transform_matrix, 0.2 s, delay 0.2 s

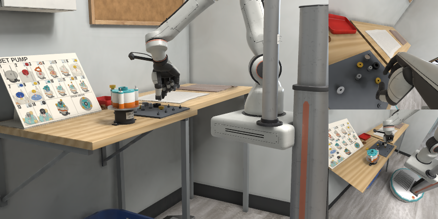R 488 148 902, 0 -2 -100, 52 -86 2, 16, tips 24 40 155, 25 93 157, 9 62 106, -14 57 94, -30 56 84. Base. Camera -777 1357 1174, 71 -68 -18, -70 -72 -2
matrix: 0.857 0.516 0.005 0.488 0.516 -0.856 -0.017 0.148 -0.005 0.017 -1.000 0.902; gripper: 0.016; thumb: 0.024 0.040 0.155; index: 0.025 0.093 0.157; middle: 0.009 0.062 0.106; ring: -0.014 0.057 0.094; little: -0.030 0.056 0.084
base: 0.000 0.000 0.000

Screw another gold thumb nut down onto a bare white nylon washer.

matrix: 0.858 0.514 0.013 0.488 0.514 -0.857 -0.026 0.146 -0.002 0.029 -1.000 0.882; index: 0.024 0.093 0.156; middle: 0.009 0.062 0.105
